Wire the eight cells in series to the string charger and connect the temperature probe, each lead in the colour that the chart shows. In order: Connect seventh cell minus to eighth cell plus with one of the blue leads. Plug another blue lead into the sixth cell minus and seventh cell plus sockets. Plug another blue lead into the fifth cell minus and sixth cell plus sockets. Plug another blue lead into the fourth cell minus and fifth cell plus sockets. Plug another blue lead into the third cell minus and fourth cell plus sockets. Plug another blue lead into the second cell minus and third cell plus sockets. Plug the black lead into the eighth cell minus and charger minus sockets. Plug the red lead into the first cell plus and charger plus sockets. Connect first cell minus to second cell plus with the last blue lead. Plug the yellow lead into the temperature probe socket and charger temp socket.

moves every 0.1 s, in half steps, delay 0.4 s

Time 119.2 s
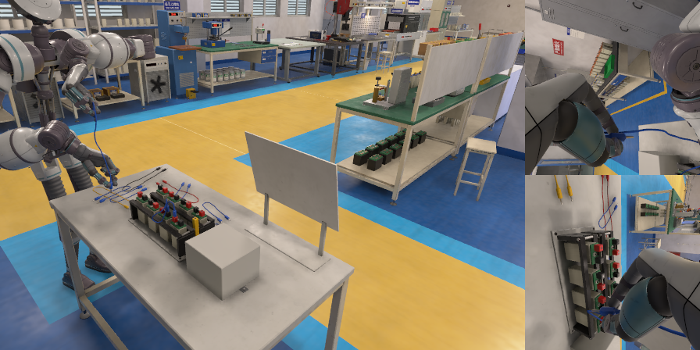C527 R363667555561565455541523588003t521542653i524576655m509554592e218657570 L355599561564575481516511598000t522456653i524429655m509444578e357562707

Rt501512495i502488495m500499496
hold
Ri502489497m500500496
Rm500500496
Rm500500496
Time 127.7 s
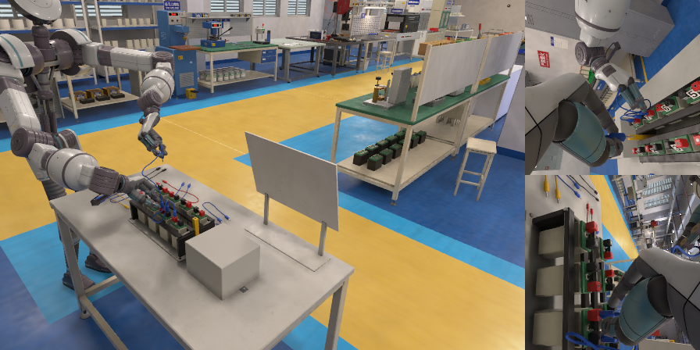C527 R402688559566573514492488599007t521539653i524579655m508554592e279641581 L401653599561574471534508594000t522456653i524429655m509444578e369588749

R452440423 L440556433
R454446421 L461558443e477544442
R459450428 L485558455500500500500
R468460448 L515554468
R481476468 L530556479
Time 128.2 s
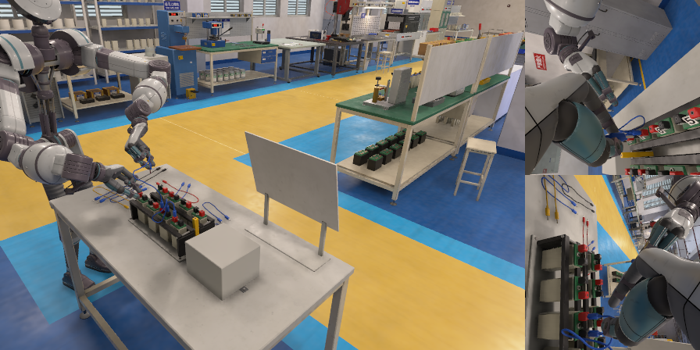C527 R388671547567573514492488599007t521538653i523579655m508554593e266642573 L389663587561574472535507594000t522456653i524429655m509444578e367598739

R492492485 L535546485
L528536490
L515524494
L506514499
L502502498
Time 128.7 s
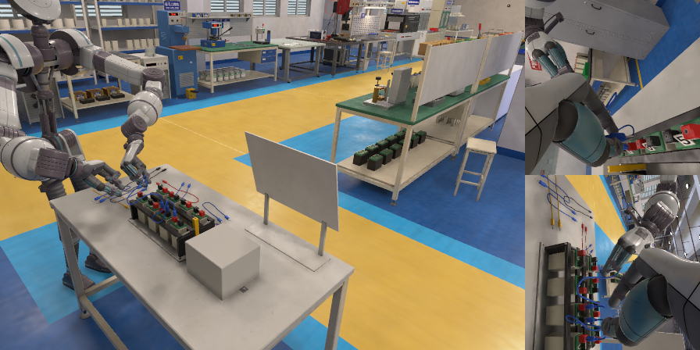C527 R379661533567573515491488599007t521538653i523579655m508554593e264633566 L389678577561574472535507594000t522456653i524429655m509444578e362607726

L502500500
hold
hold
hold
hold
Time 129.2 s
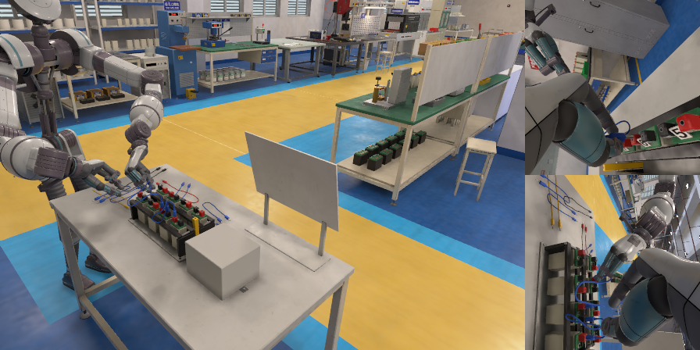C527 R379661532567573515491488599007t521538653i523579655m508554593e264632566 L392682576561574472535507593000t522456653i524429655m509444578e360609724

hold
L498504500
L498508502
L498512502
L498512502
L496512501
L498510502
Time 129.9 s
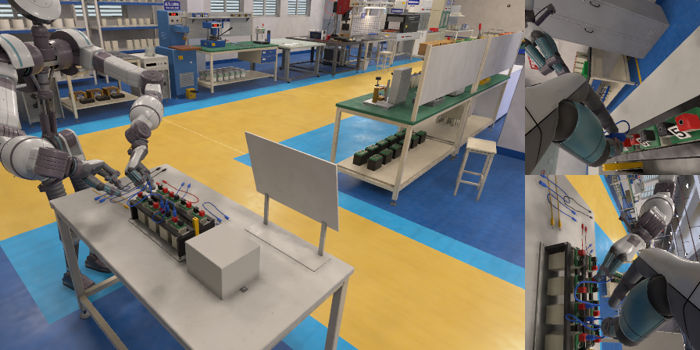C527 R379661532567573515491488599007t521538653i523579655m508554593e264632566 L392683576561574472535507593000t522456653i524429655m509444578e360609724

L500508500
L503506496
L503506496
L503506496
L501506496
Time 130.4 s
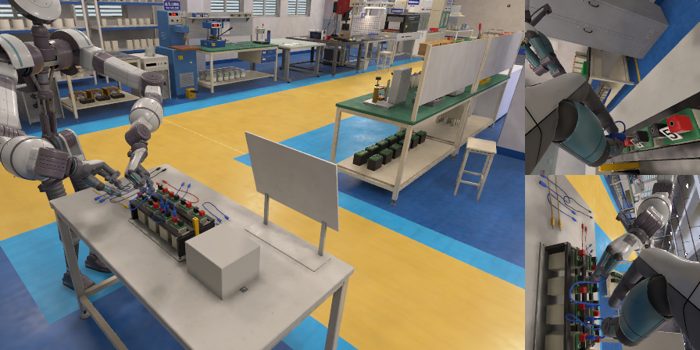C527 R379661533566573515491488599007t521538653i523579655m508554593e264632566 L391685576561574472535507593000t522456653i524429655m509444578e360612724

L498506498
L500506500
L500506502
hold
L500504500
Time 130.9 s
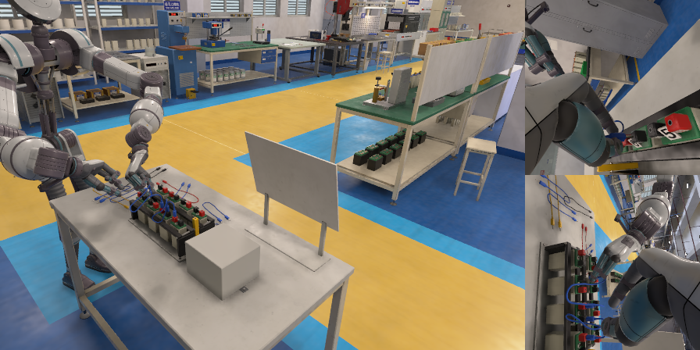C527 R379661532566573515491488599007t521538653i523579655m508554593e264632566 L392687575561574472535507593000t522456653i524429655m509444578e359612723

hold
hold
R500500500
hold
Lt502485495i502515494m500500501
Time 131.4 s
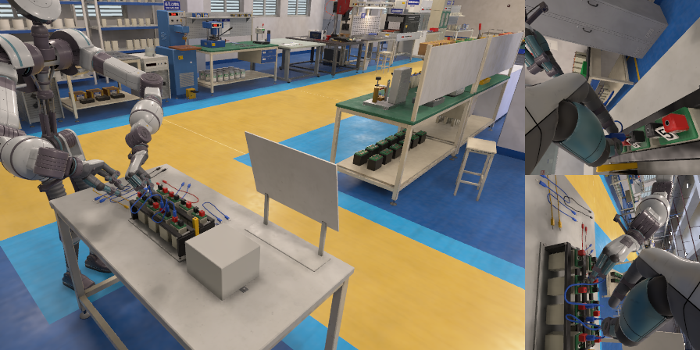C527 R379661533566573515491488599007t521538653i523579655m508554593e264632566 L391688576561574472535507593000t522456653i524429655m509444578e359613723

L500506502t503476491i504524490
L499510504t504472489i505528488
L501514506498500500500t505472489
L503520507i505528487
L503524507i505529487m500500499
L505524507
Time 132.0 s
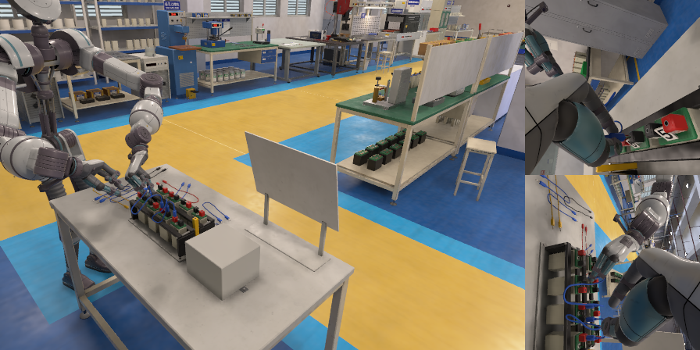C527 R379661533566573515491488599007t521538653i523579655m508554593e264633566 L391688576561574472535507593000t521455653i524429654m509444579e359613723

L505526509
L505526507
hold
hold
Lt505473489
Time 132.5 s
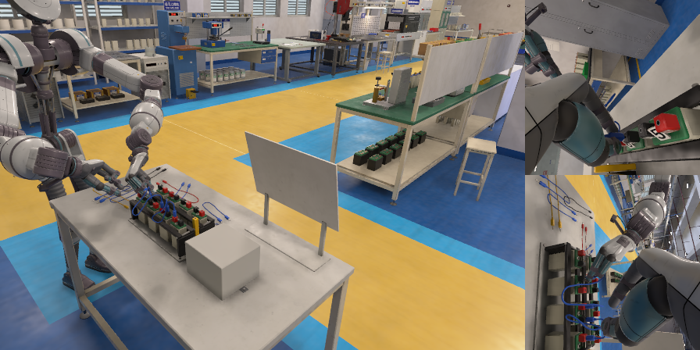C527 R379661533567573515491488599007t521538653i523579655m508554593e264632566 L391690576561573470535509593000t520454652i524429655m509444579e358616724

hold
L505514505
L504506503
L500498500t505480493i504523491
L500498500502500498500t501493498i501508498
Lt499500500i500499500
hold
Lt500500499i500500499
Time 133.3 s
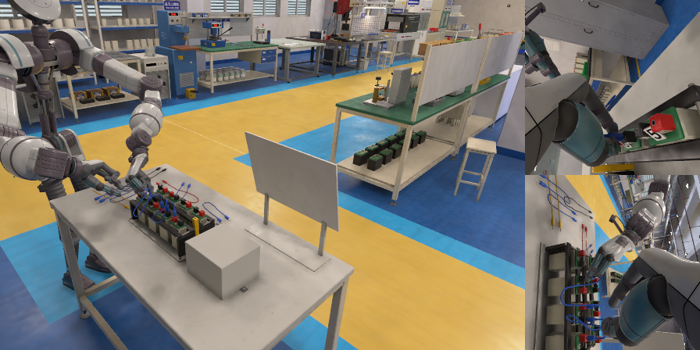C527 R379661533566573515491488599007t521538653i523579655m508554593e264633566 L391691576561573470535509593000t518453652i524428655m509444578e358617724

Lt500501499i500500499
Lt500503500i500498500
Lt501506501i499496500m500502503
Lt502506501i499495500m500500505
Lt502504501i499498500m500501510
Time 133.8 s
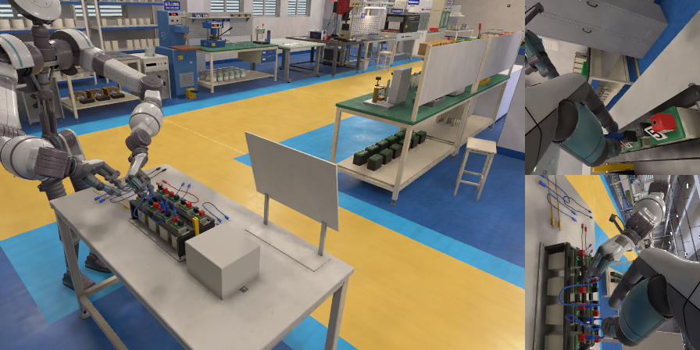C527 R379660533567573515491488599007t521538653i523579655m508554593e264633566 L391691576562573471535508593000t518455653i524426655m509444578e358617724

hold
L496500501t501501500i500501500m500499505
L489496504t501500500m500500503
L478492511m500500503
L469486515m500501504e509500522
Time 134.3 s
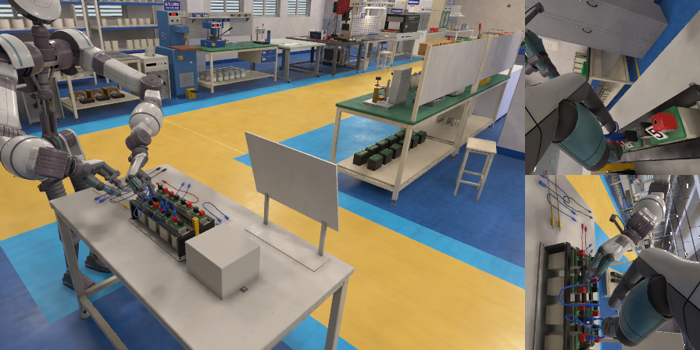C527 R379661533567573515491488599007t521538653i523579655m508554593e264632566 L391691576562573471535508593008t520462653i523421655m509445584e358617724

L460472522e512494528
L452454522e513490533
L447434524
L443424523
L445422523
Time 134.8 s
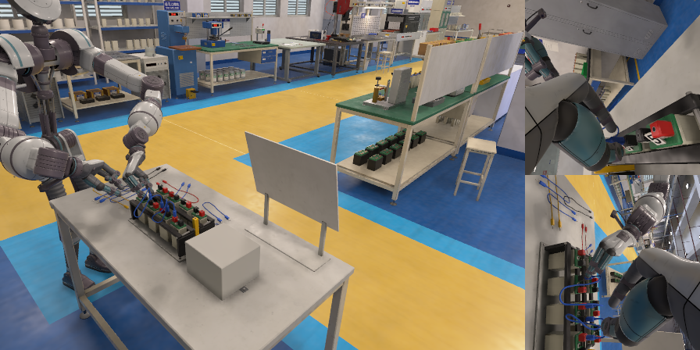C527 R379661532567573515491488599007t521538653i523579655m508554593e264633566 L387689578562573471535508593008t521462653i523421655m509446592e359617727

L450428518
L465446513
L479464507
L489484502
L496496501
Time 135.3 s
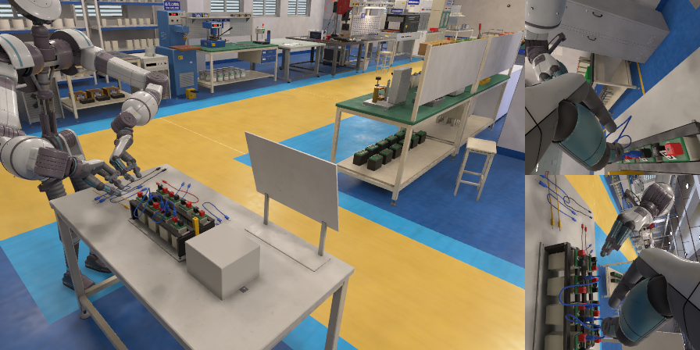C527 R379661533567573515491488599007t521538653i523579655m508554593e264633566 L373672584562573470535508593008t521462653i523421655m509446593e363613736

hold
hold
hold
B500501499
B501503499
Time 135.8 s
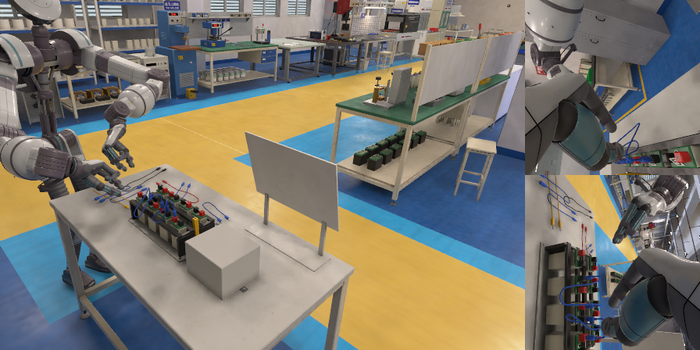C527 R379661533566573515491488599007t521538653i523579655m508554593e264633566 L368663586562573471535508593008t521462653i523421655m509446593e364609738

B501505498
B502507497
B502509495
B503511494
B503513493
B504515493
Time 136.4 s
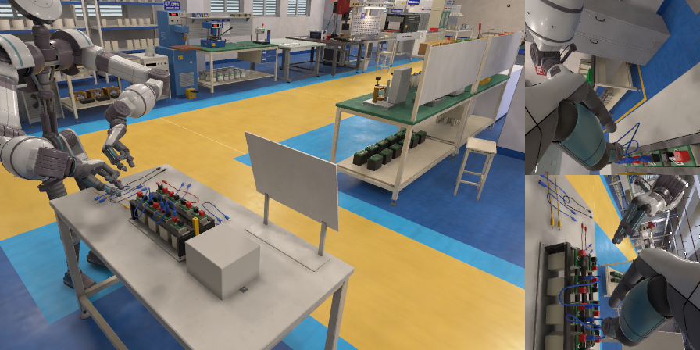C527 R379661533567573515492488599007t521538653i523579655m508554593e264633567 L368663587561573471535508593008t521462653i523421655m509446593e365609738

B505516492
B505518491
B505520490
B506522489
B506524488
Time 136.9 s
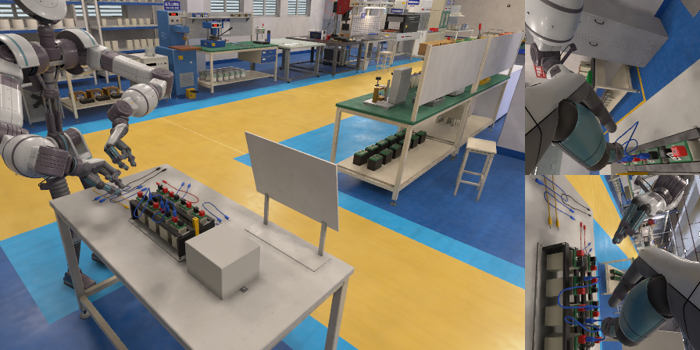C527 R379661535567573513494488599007t521538653i523579655m508554593e265633571 L369663589561573469538508592008t521462653i523421655m509446593e369609740

B507526487
B507527486
B508529485
B508530485
B509532484
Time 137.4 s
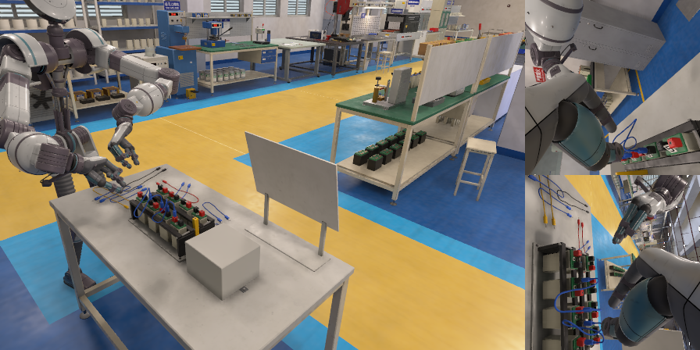C527 R379661539567573510498488599007t521538653i523579655m508554593e266633579 L371663593559573467541508591008t521462653i523421655m509446593e376609744

B509533484
B509534483
B509535482
B510536481
B510537481
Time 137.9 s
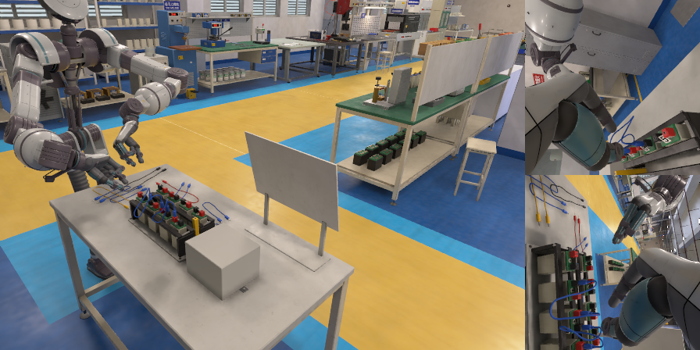C527 R379661544568573507503488599007t521538653i523579655m508554593e268633590 L374663598558573464546508589008t521462653i523421655m509446593e387609749

B510538481
B511539481
B511540480
B511541480
B511541479
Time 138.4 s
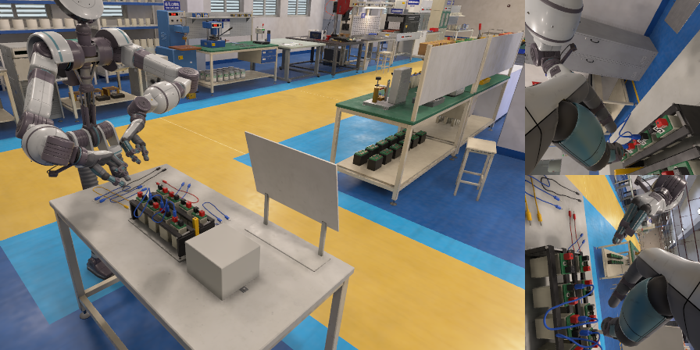C527 R379661550568573502510488599007t521538653i523579655m508554593e271633604 L378663605555573460552508585008t521462653i523421655m509446593e401609754

B512541479
B512542479
B511542479
B511542479
B512542479
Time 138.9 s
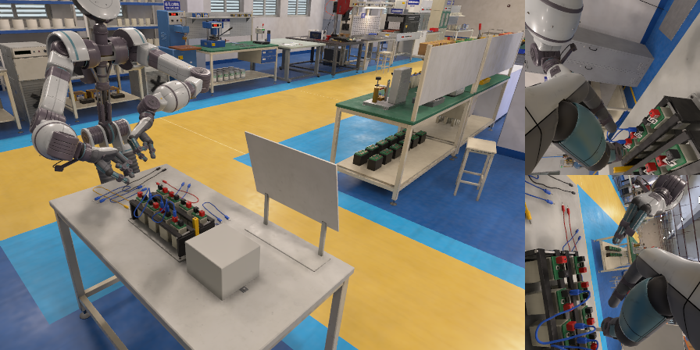C527 R380661558568573497517488598007t521538653i523579655m508554593e276633618 L383663613552573456558508581008t521462653i523421655m509446593e416609759

B512543478
B512542478
B511542479
B511542480
B511541479
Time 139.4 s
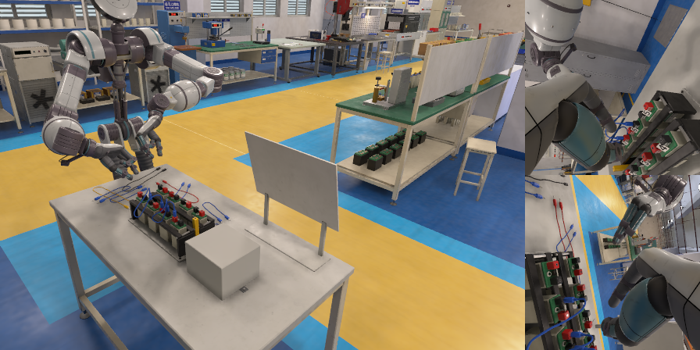C527 R381661565568573492525488596007t521538653i523579655m508554593e283633633 L388663620548573452564508576008t521462653i523421655m509446593e433609763

B511540479
B511540480
B511540481
B511539481
B510537481
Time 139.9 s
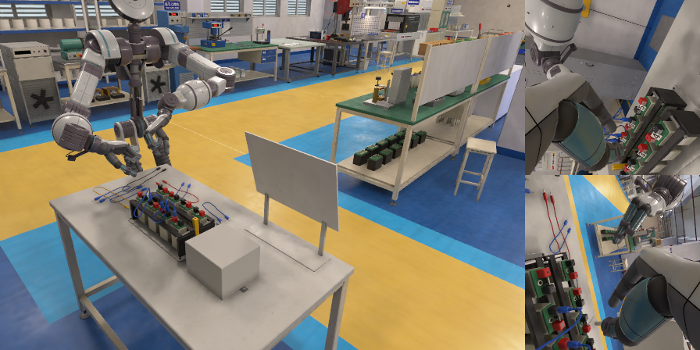C527 R383661572567573486532488594007t521538653i523579655m508554593e290633648 L394663626544573448570508571008t521462653i523421655m509446593e450609766

B510536481
B510535482
B509534483
B509533483
B508532484
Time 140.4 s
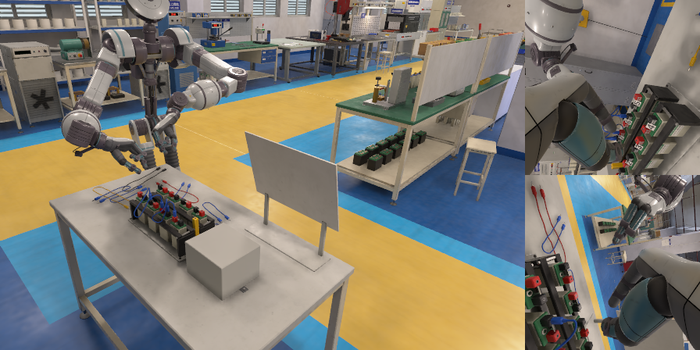C527 R385661579566573482539488591007t521538653i523579655m508554593e298633661 L401663632541573445575508566008t521462653i523421655m509446593e466609767

B508531485
B508529486
B508527486
B507526487
B506524488
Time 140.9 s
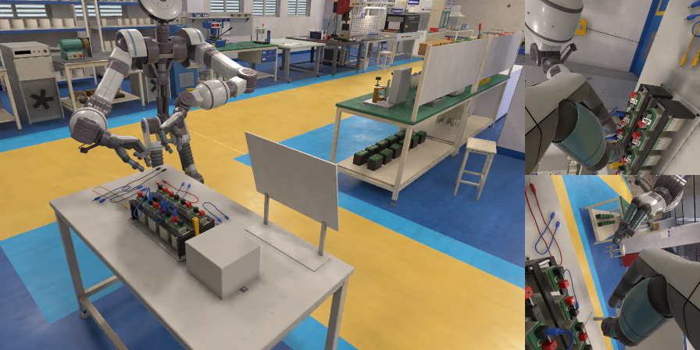C527 R387661584565573478544488589007t521538653i523579655m508554593e306633672 L405663635538573443578508562008t521462653i523421655m509446593e480609767

B506523488
B505521489
B505519490
B504517492
B504515493
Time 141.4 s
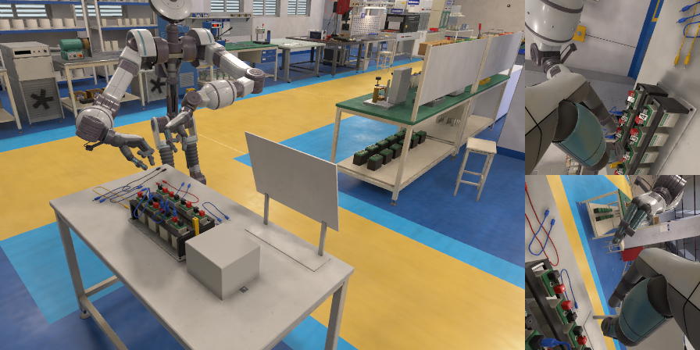C527 R389661588563573475548488587007t521538653i523579655m508554593e312633680 L410664639535573442581508558008t521462653i523421655m509446593e491609767

B504513494
B503511494
B502509495
B502507496
B502506497
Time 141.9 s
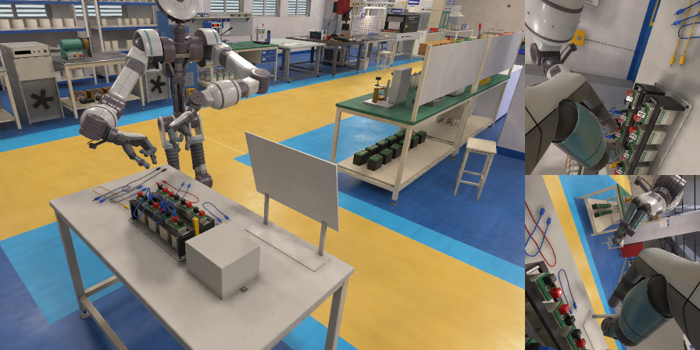C527 R391661591562573473551488585007t521538653i523579655m508554593e317633686 L414663641533573440583508555008t521462653i523421655m509446593e499609766

hold
hold
B504503495
B510508487
B517514477
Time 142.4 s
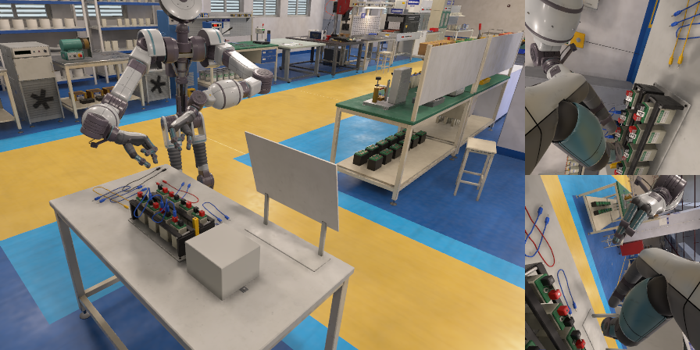C527 R391661592562573472553488584007t521538653i523579655m508554593e319633688 L415663642532573440584508554008t521462653i523421655m509446593e502609765

B524520469
B531524462
B536528455
B540531449
B544533445
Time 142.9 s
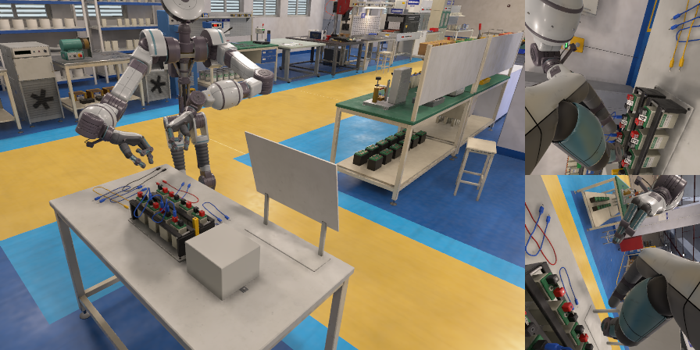C527 R387660591561573470556488582007t521538653i523579655m508554593e319633689 L412663640530573439586508551008t521462653i523421655m509446593e505609760

B546534442
B547535441
B547535441
B546534443
B543532446
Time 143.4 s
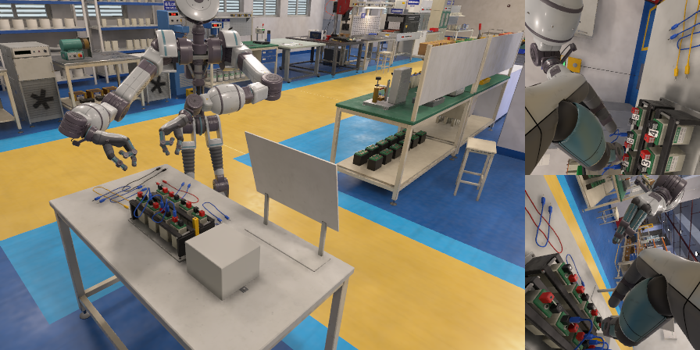C527 R369661583554573459570488570007t521538653i523579655m508554593e320633692 L403663626518573434594508534008t521462653i523421655m509446593e515609731

B540530450
B535527456
B530523462
B523518470
B517513478
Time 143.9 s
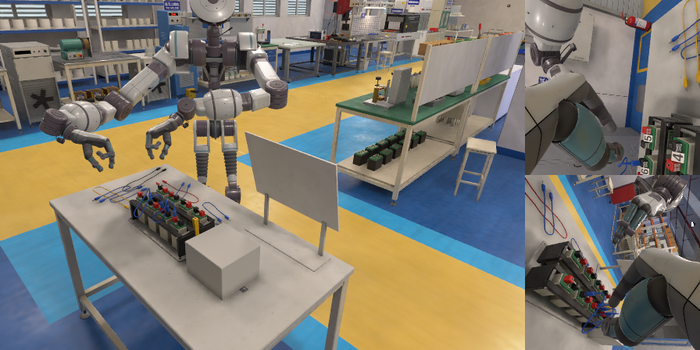C527 R350661579545573449582488556007t521538653i523579655m508554593e322633696 L391663615505573432598508515008t521462653i523421655m509446593e520609693

B509508488
hold
hold
hold
hold
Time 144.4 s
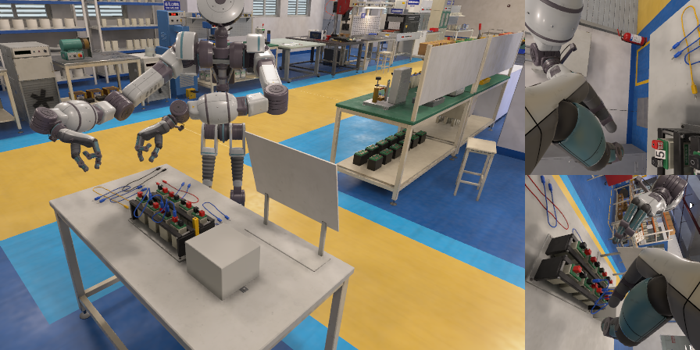C527 R336661578539573444588488545007t521538653i523579655m508554593e323633697 L381664608496573432600508503008t521462653i523421655m509446593e520609669

hold
hold
hold
hold
hold
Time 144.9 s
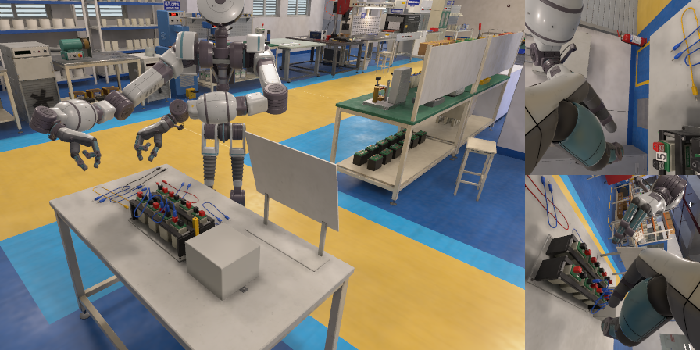C527 R334661579538573444589488544007t521538653i523579655m508554593e323633698 L380663609496573432600508502008t521462653i523421655m509446593e520609668

hold
R500506510504504501500t500498500i500501500
R502514523506508501500
R505526543512516500500
R506534562518524499500
